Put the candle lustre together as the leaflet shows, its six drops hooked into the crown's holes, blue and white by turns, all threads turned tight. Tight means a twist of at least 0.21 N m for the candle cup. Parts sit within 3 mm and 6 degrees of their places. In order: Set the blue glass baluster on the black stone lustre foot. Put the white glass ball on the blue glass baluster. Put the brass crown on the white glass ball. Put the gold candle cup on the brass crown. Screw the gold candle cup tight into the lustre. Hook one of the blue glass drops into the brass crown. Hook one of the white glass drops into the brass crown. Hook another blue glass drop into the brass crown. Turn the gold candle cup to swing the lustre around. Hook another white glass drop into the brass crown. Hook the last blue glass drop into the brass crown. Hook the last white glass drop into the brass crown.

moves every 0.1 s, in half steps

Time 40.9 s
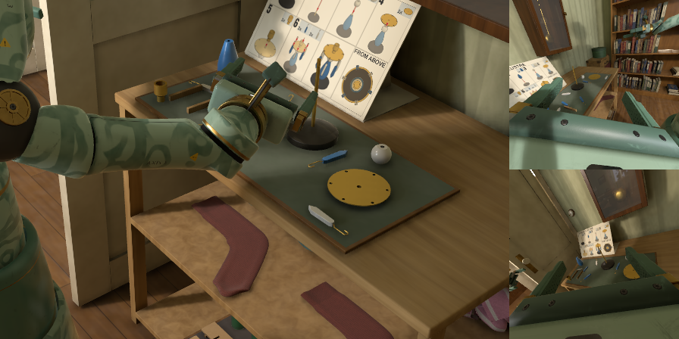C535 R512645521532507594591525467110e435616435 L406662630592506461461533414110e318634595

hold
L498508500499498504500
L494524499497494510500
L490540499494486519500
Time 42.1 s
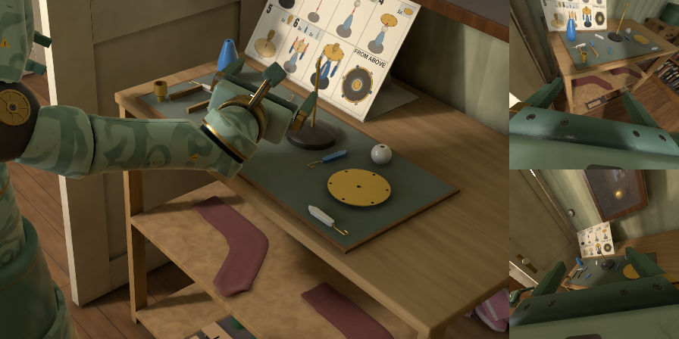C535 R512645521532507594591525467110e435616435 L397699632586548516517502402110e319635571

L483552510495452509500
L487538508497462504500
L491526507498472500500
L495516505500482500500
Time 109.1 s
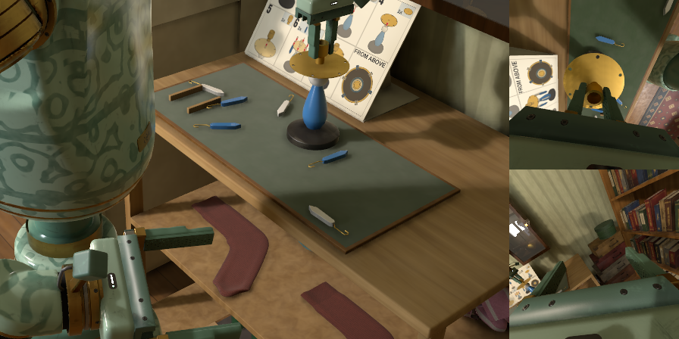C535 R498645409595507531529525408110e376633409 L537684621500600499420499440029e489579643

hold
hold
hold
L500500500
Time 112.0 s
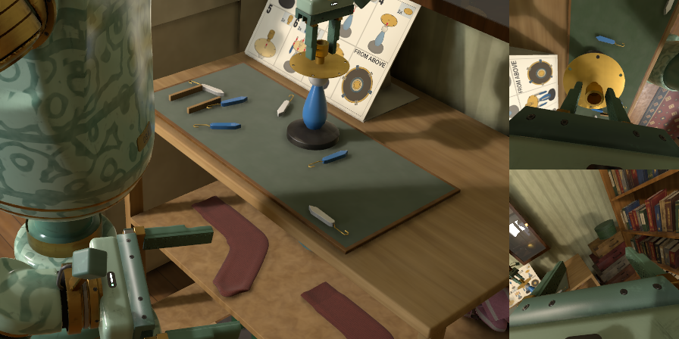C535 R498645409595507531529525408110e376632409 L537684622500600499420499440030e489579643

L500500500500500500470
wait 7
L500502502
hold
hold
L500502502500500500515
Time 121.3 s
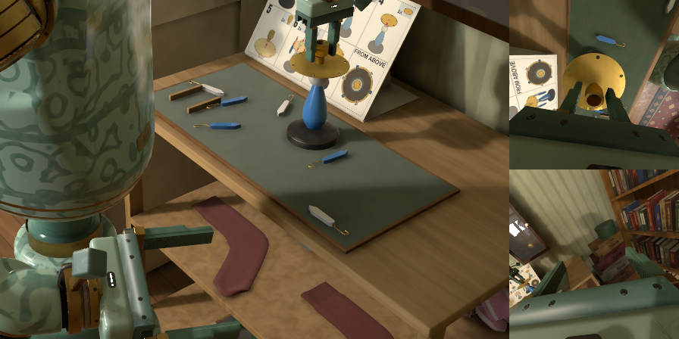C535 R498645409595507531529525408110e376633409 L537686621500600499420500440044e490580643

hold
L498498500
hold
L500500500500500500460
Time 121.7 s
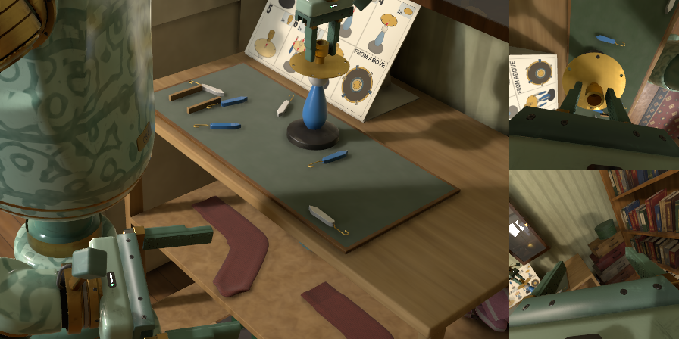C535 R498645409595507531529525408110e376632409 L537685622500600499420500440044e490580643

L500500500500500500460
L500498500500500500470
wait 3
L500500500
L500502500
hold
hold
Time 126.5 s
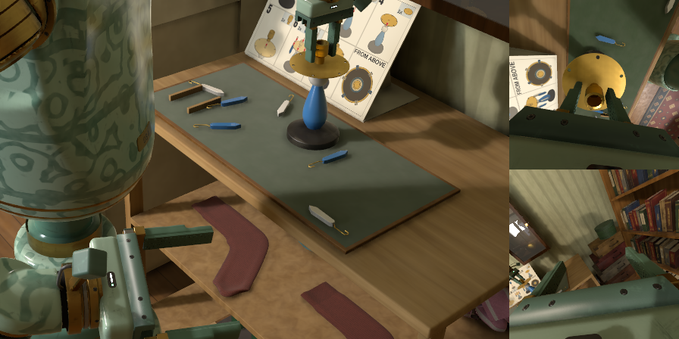C535 R498645409595507531529525408110e376632409 L537686622500600499420499440033e490580643

L500500500500500500467
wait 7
L500502500
hold
hold
L500502500500500500515
hold
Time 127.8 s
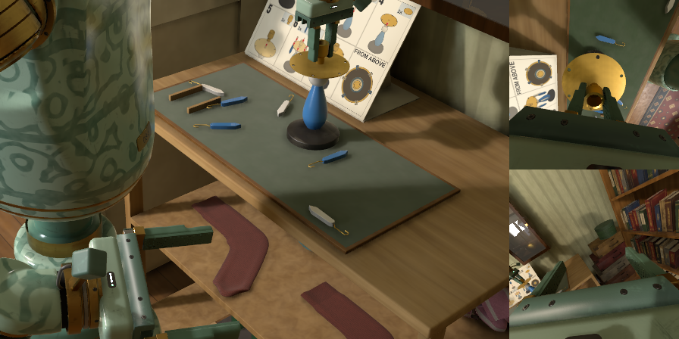C535 R498645409595507531529525408110e376633409 L537686622500600499420499440041e490580643

L500500500
hold
hold
hold
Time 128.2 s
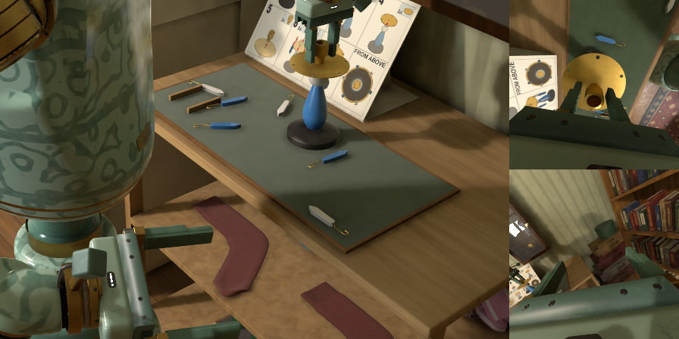C535 R498645409595507531529525408110e376632409 L537686621500600499420499440044e490580643

L500500500500500500460
L500500500500500500460
L500498500500500500467
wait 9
L500500500
hold
hold
hold
hold
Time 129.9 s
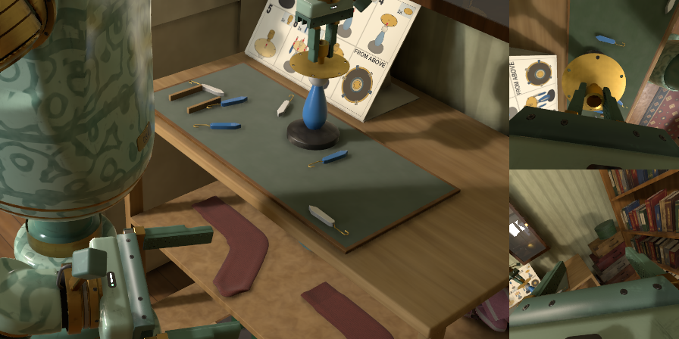C535 R498645409595507531529525408110e376632409 L537686621500600499420499440029e490580643

L500500500500500500515
L500498500
hold
hold
hold
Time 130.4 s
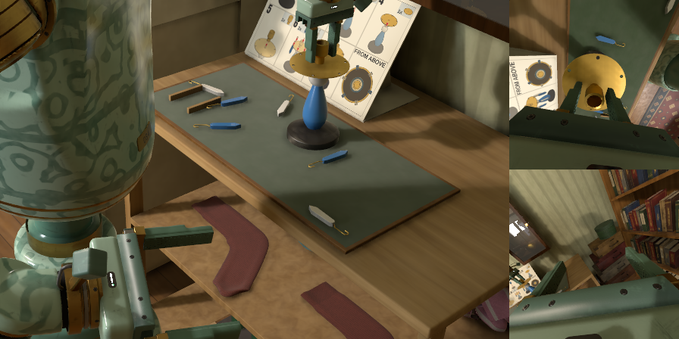C535 R498645409595507531529525408110e376633409 L537686621500600499420499440044e490580643

L500500500500500500460
L500500500500500500460
L500500500500500498470
hold
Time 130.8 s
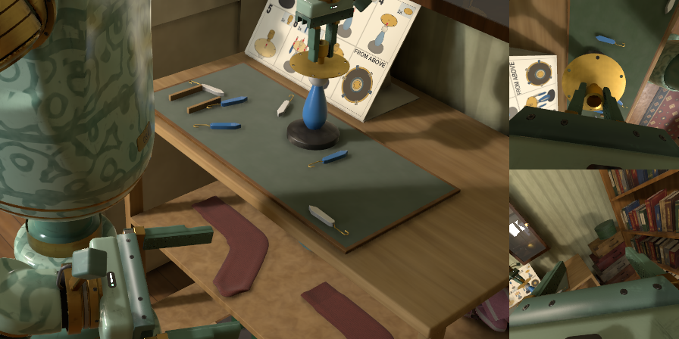C535 R498645409595507531529525408110e376632409 L537686621500600499420500440029e490580643

L500500502500500500500
hold
hold
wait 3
L500500500500500500515
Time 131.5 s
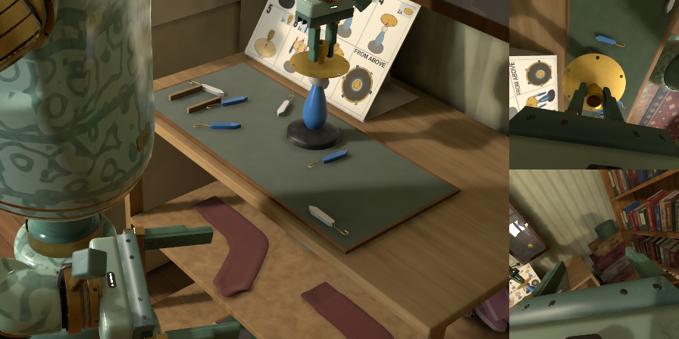C535 R498645409595507531529525408110e376632409 L537686621500600499420500440029e490580643

L500498500
hold
hold
hold
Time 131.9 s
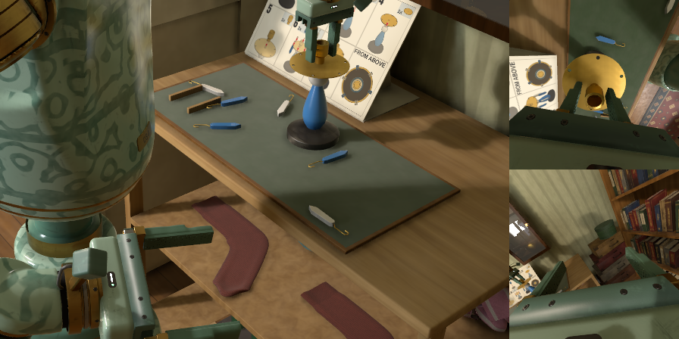C535 R498645409595507531529525408110e376633409 L537686621500600499420499440044e490580643

L498500500500500500460
L498500500500500500460
L500500500500500500470
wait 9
L500502500
hold
hold
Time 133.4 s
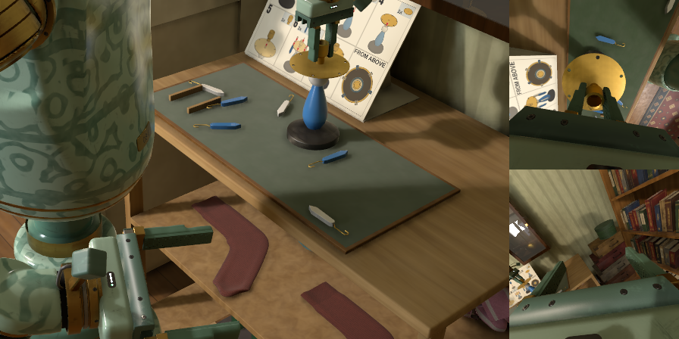C535 R498645409595507531529525408110e376632409 L537686621500600499420500440029e490580643

L500502500500500500515
L500500500
hold
hold
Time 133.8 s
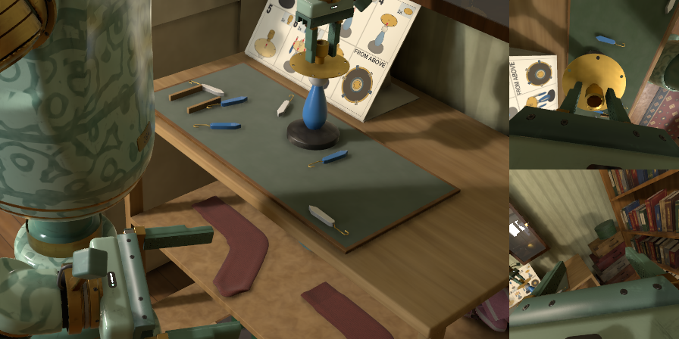C535 R498645409595507531529525408110e376633409 L537686621500600499420500440044e490580643

hold
L500500500500500500460
L500500500500500500460
L500500500500500500464
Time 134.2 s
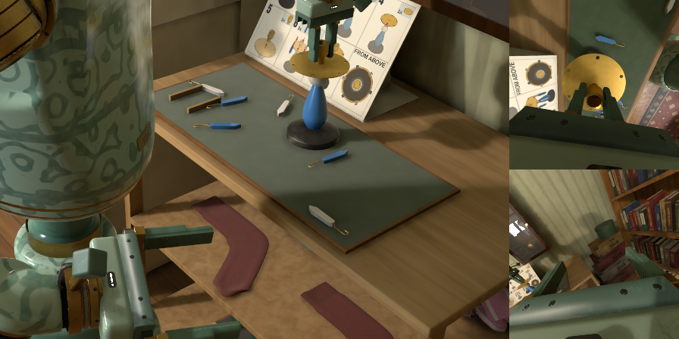C535 R498645409595507531529525408110e376632409 L537686621500600499420500440029e490580643

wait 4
L500502500
hold
hold
L500502502500500500515
hold
L500500500
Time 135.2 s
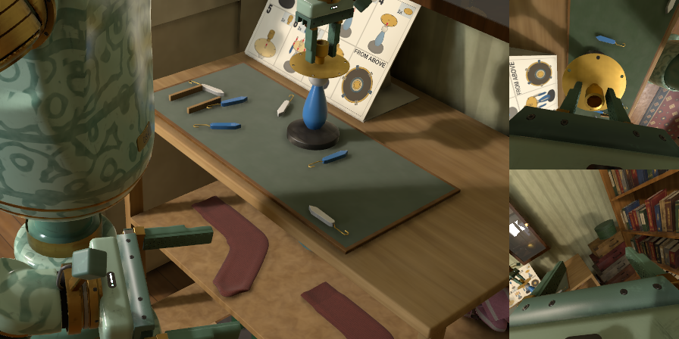C535 R498645409595507531529525408110e376633409 L537686622500600499420499440044e490580643

hold
hold
hold
L500500500500500500460
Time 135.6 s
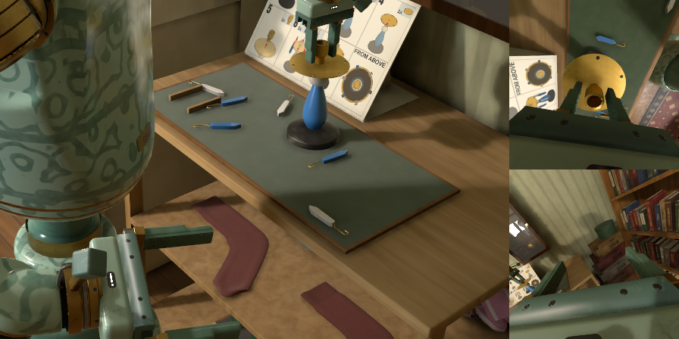C535 R498645409595507531529525408110e376632409 L537686621500600499420500440044e490580642

L500500500500500500460
L498500500500500500464
hold
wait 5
L498498502
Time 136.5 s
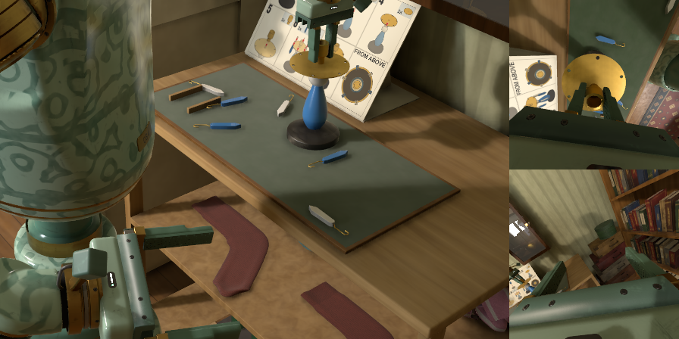C535 R498645409595507531529525408110e376632409 L537686621500600499420500440029e490580643

hold
hold
L498500500
hold
hold
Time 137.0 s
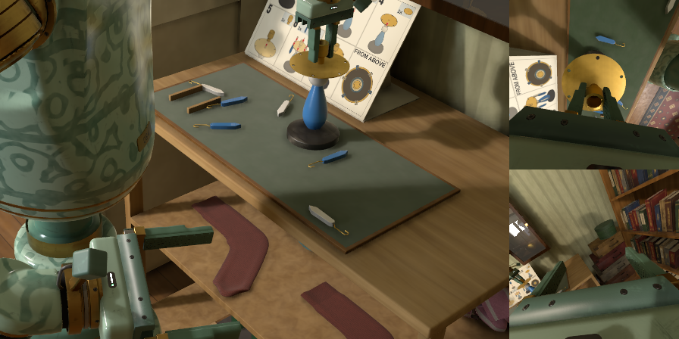C535 R498645409595507531529525408110e376632409 L537686621500600499420500440029e490580643

L498500502500500500515
hold
hold
hold
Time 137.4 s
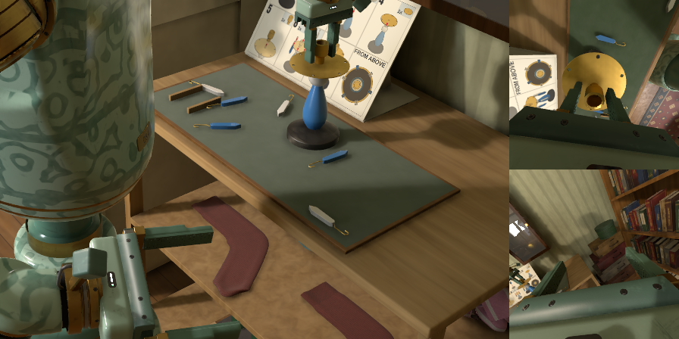C535 R498645409595507531529525408110e376632409 L537686622500600499420500440044e490580643

L500500500500500500460
L500498500500500500460
L500498500500500500467
hold
hold
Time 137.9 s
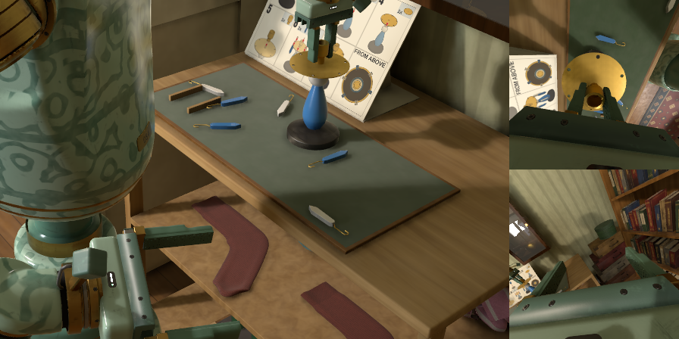C535 R498645409595507531529525408110e376632409 L537686622500600499420499440029e490580643

hold
hold
hold
hold
hold
L502498498
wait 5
L502500498500500498515
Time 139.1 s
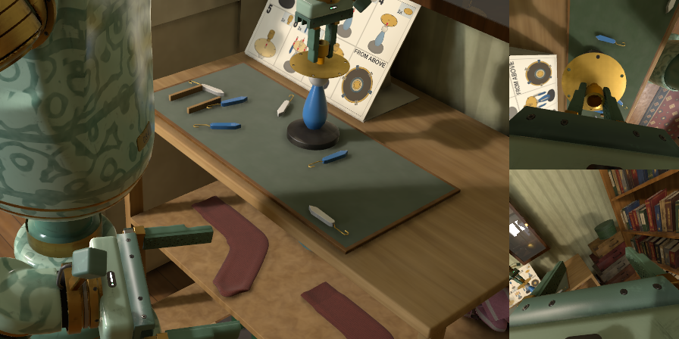C535 R498645409595507531529525408110e376632409 L537686622500600499420500440029e490580642

L502498498
L500498500500500500500
hold
hold
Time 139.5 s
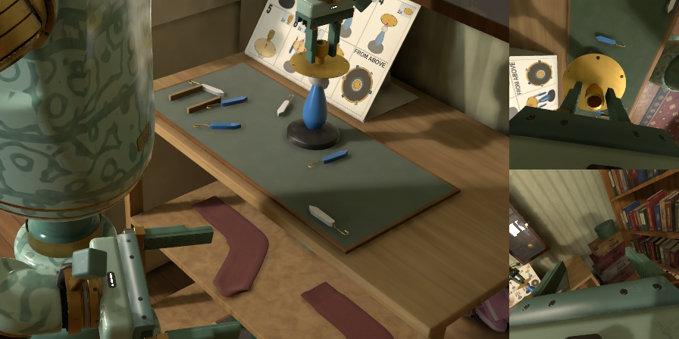C535 R498645409595507531529525408110e376633409 L537686621500600499420500440044e490580642

L500500500500500500460
L500500500500500500460
L500500500500500500467
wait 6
L500500500500500500515
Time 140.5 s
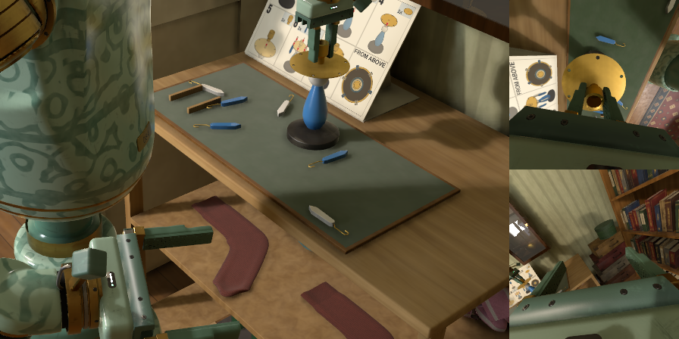C535 R498645409595507531529525408110e376633409 L537686621500600499420500440029e490580642

L500498500
hold
hold
L498500500500500500460
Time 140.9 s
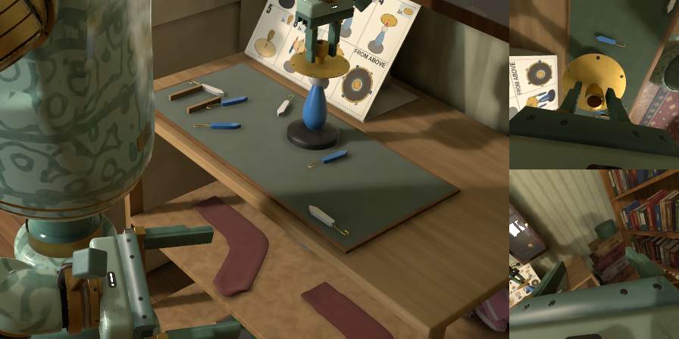C535 R498645409595507531529525408110e376633409 L537686621500600499420500440044e490580642

L498500500500500500460
L500500500500500500464
hold
hold
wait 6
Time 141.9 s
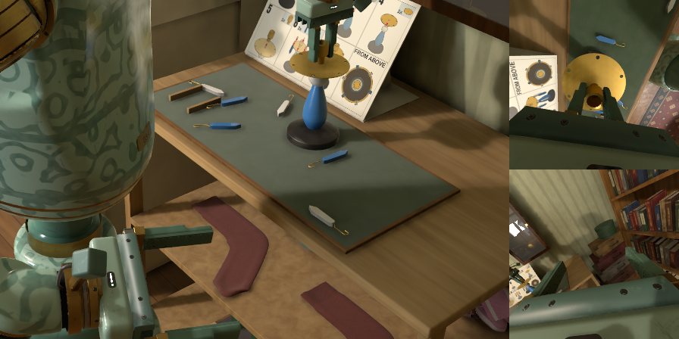C535 R498645409595507531529525408110e376632409 L537686621500600499420500440029e490580642

L500500500500500500515
L500498500
hold
hold
hold
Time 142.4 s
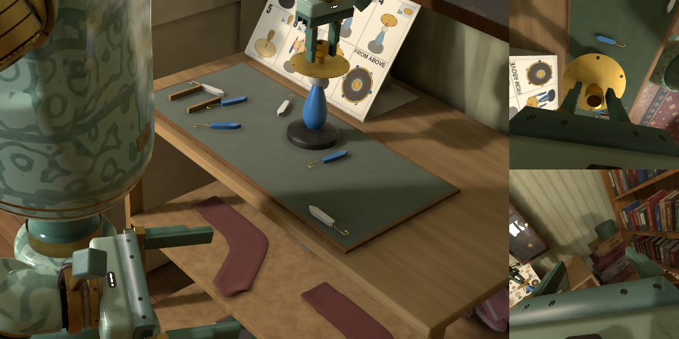C535 R498645409595507531529525408110e376632409 L537686621500600499420500440044e490580642

L500500500500500500460
L500500500500500500460
L500500500500500500460
L500498500500500500490
L500498500500500500490
L500498500500500500490
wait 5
L500500500
hold
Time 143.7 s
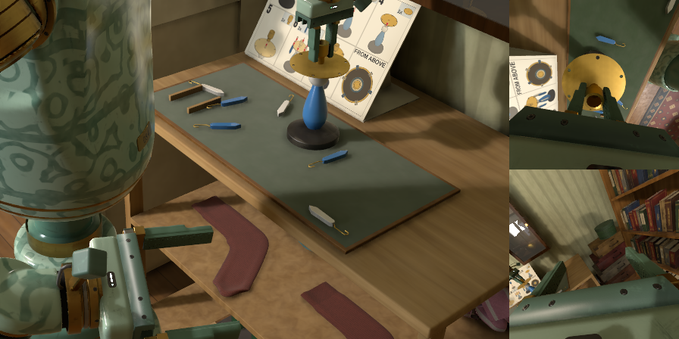C535 R498645409595507531529525408110e376632409 L537686621500600499420500440029e490580642

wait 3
L500500500500500500515
hold
L500498500
hold
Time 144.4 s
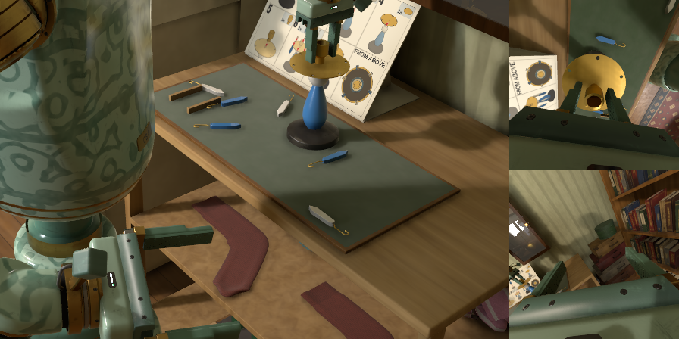C535 R498645409595507531529525408110e376633409 L537686621500600499420500440044e490580642

L498498500500500500460
L498500500500500500460
L500500500500500500471
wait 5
L498502502
hold
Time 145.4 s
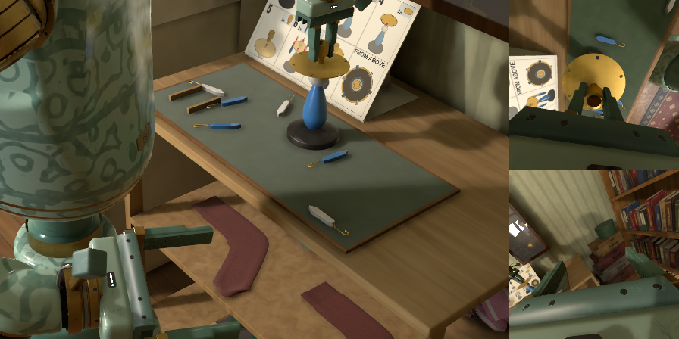C535 R498645409595507531529525408110e376632409 L537686621500600499420500440029e490579642

hold
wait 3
L498502502500500500515
hold
hold
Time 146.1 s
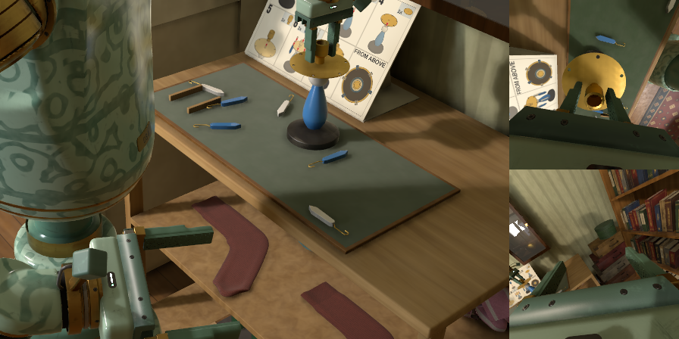C535 R498645409595507531529525408110e376633409 L537686622500600499420500440044e490580643

L500498500
L500498498500500500460
L500498498500500500460
L500500500500500500471
hold
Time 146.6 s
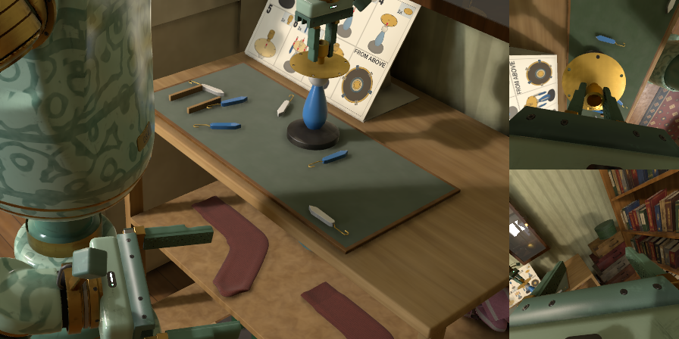C535 R498645409595507531529525408110e376632409 L537686622500600499420500440029e490580643

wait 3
L500502500
hold
hold
L500502500500500500515
hold
hold
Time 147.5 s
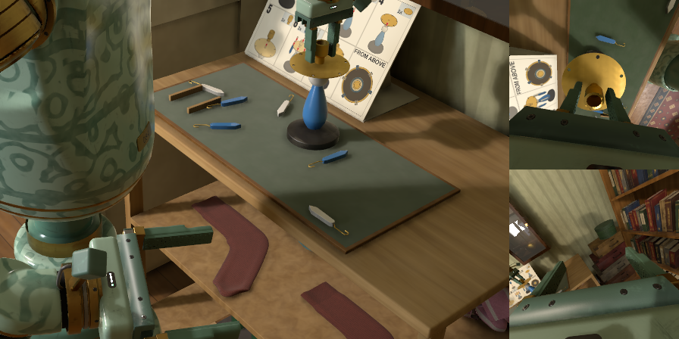C535 R498645409595507531529525408110e376633409 L537686622500600499420500440044e490580642

L500498500
L500498500500500500460
L500498500500500500460
L500500500500500500460
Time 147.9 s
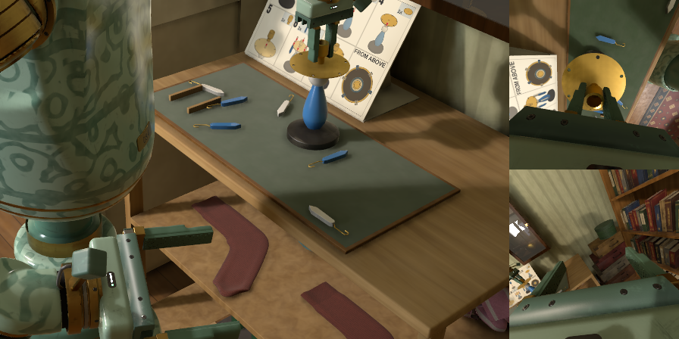C535 R498645409595507531529525408110e376633409 L537686622500600499420500440029e490580642

L500500500500500500490
L500500500500500500490
L500500500500500500490
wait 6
L500502500
hold
hold
L500502500500500500515
hold
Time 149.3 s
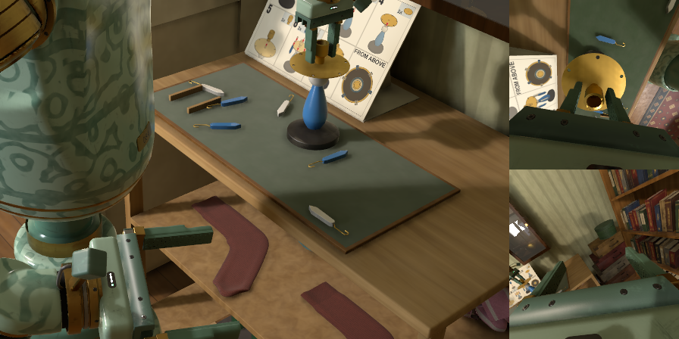C535 R498645409595507531529525408110e376633409 L537686621500600499420500440044e490580642

L500500500
hold
L498498500500500500460
L500498500500500500460
L500500500500500500460
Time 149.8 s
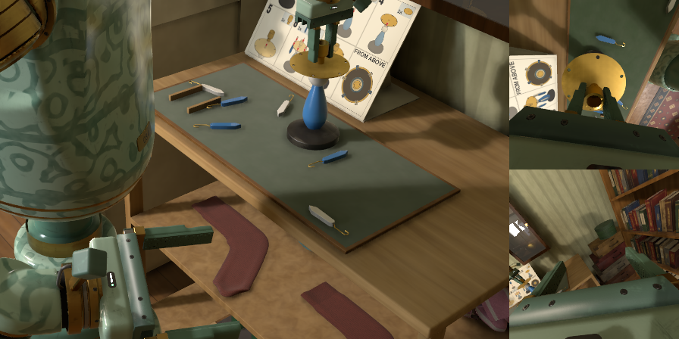C535 R498645409595507531529525408110e376632409 L537686622500600499420500440029e490580642

L500500500500500500490
L500500500500500500490
L500500500500500500490
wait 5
L500502500
hold
hold
L500502500500500500515
hold
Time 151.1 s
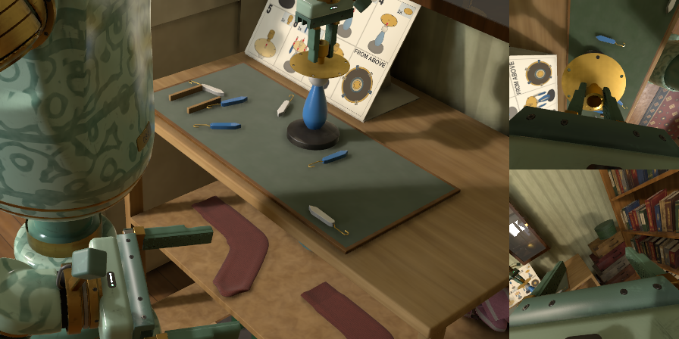C535 R498645409595507531529525408110e376632409 L537686622500600499420500440042e490580642

L500500500
hold
L500498500500500500460
L500500500500500500460
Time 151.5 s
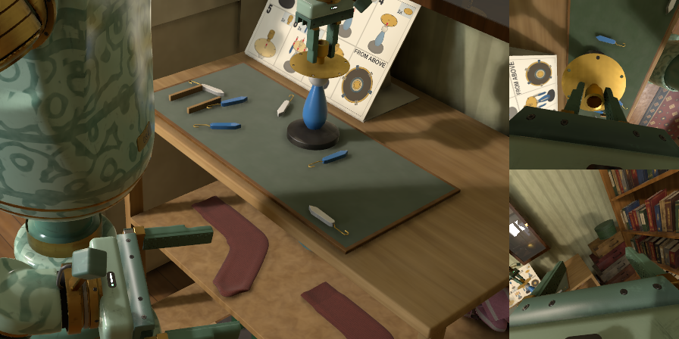C535 R498645409595507531529525408110e376632409 L537686621500600499420500440029e490580642

L500500500500500500464
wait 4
L500502500
hold
hold
L500502500500500500515
hold
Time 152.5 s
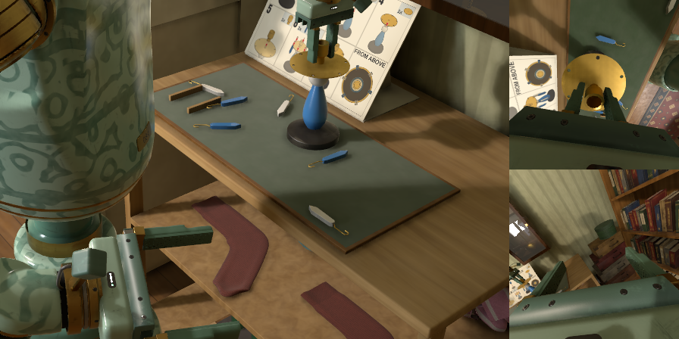C535 R498645409595507531529525408110e376632409 L537686621500600499420500440044e491580642

hold
L498498502
L498498500500500498460
L500498500500500500460
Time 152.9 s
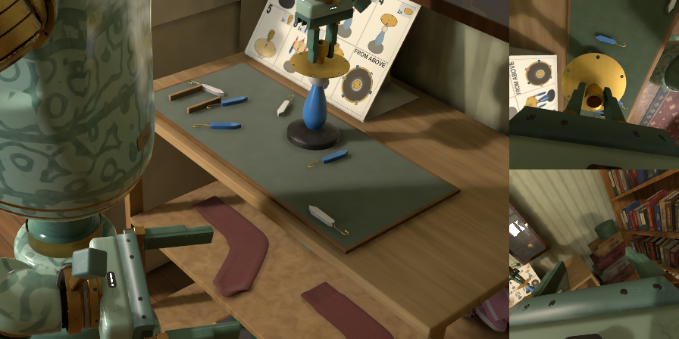C535 R498645409595507531529525408110e376632409 L537686622501600499420500440029e490580642

L500500500500500500468
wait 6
L500502500
hold
hold
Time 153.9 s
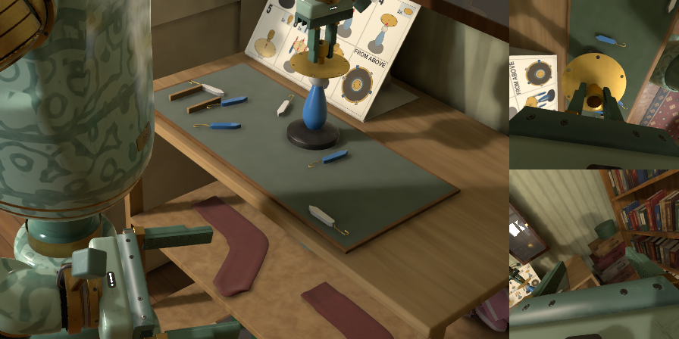C535 R498645409595507531529525408110e376632409 L537686622500600499420500440029e490580642

L500502500500500500515
hold
hold
hold
L500498500500500500460
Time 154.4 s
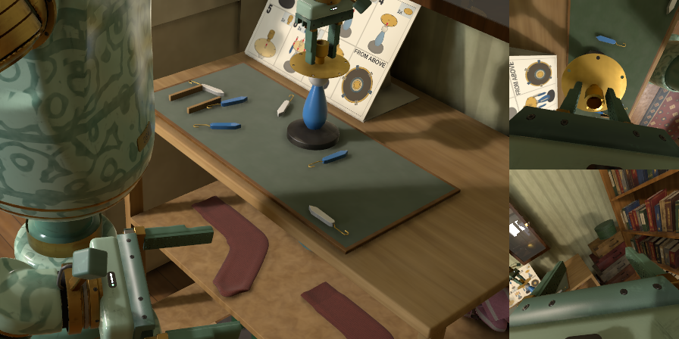C535 R498645409595507531529525408110e376633409 L537687622500600499420500440044e491580642

L500498500500500500460
L500498500500500500460
L500500500500500500490
L500500500500500500490
L500500500500500500490
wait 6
L500502500
hold
hold
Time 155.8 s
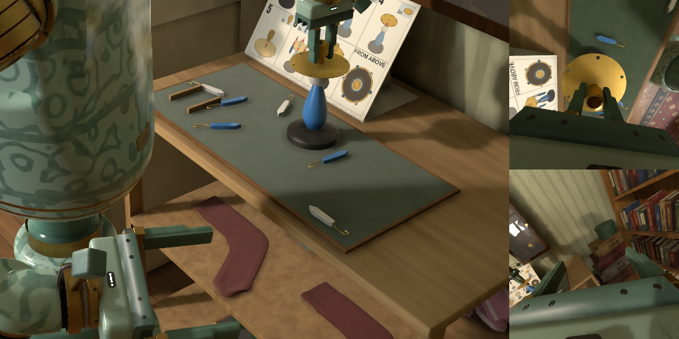C535 R498645409595507531529525408110e376632409 L537687621500600499420500440029e491580642

L500502500500500500515
hold
L500500500
hold
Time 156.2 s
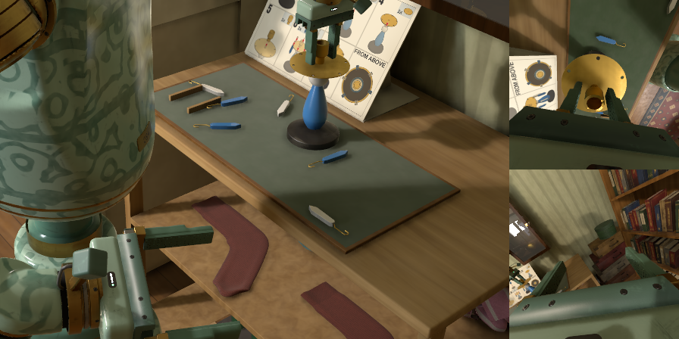C535 R498645409595507531529525408110e376633409 L537687621500600499420500440044e491580642

L498498500500500500460
L498500500500500500460
L500500500500500500468
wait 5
L500502500
hold
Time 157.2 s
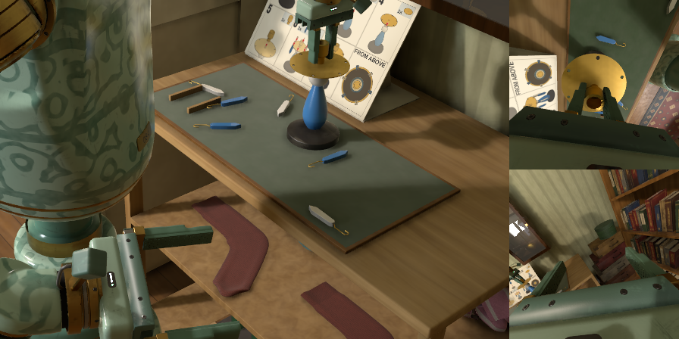C535 R498645409595507531529525408110e376632409 L537687621500600499420500440029e491580642

hold
L500502500498500500515
hold
L500500500
L498498500
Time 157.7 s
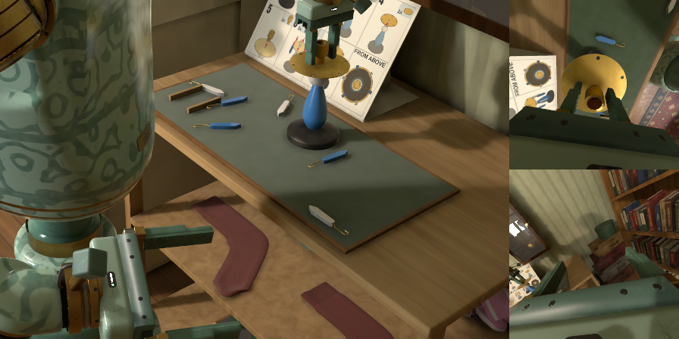C535 R498645409595507531529525408110e376633409 L537687621500600499420499440044e491580642

L498498500
hold
L500500500500500500460
L500500500500500500460
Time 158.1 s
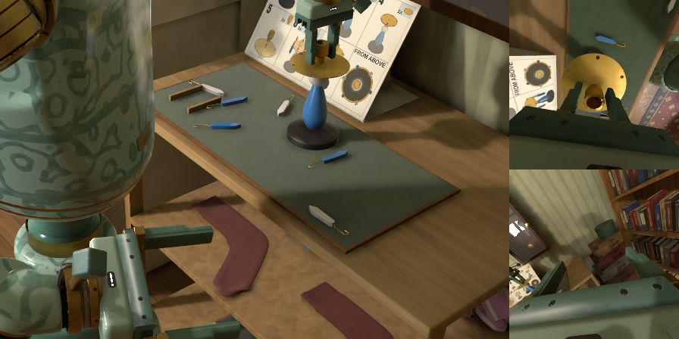C535 R498645409595507531529525408110e376632409 L537687621500600499420499440030e490580642

L500500500500500500470
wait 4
L500502500
hold
hold
L500502500500500500515
